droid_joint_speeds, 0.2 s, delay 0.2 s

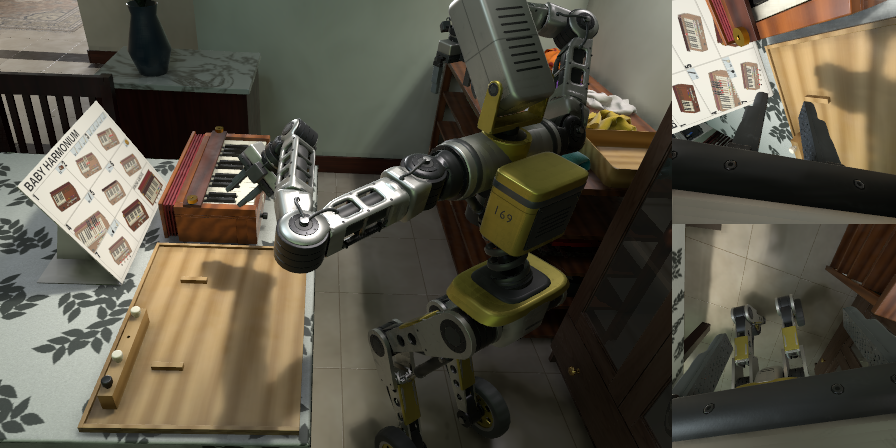R joints 141 39 -110 102 -50 97 -122, 370 -163 334, 0 0 -100, 0 -100 0, 110. L joints 98 102 -88 135 -126 94 -34, 338 492 196, 39 54 -74, -74 -29 -60, 32. Torso joints 329. Base. Camera -540 835 824, 65 -46 -60, -54 -84 6

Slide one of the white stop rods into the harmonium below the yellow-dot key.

[-0.01, 0.01, -0.01, 0.03, -0.01, -0.02, 0.01, 0.00, 0.44, 0.59, -0.14, -0.29, -0.06, -0.40, 0.59, 0.71, 0.010, 0.000, 0.000, 0.00]
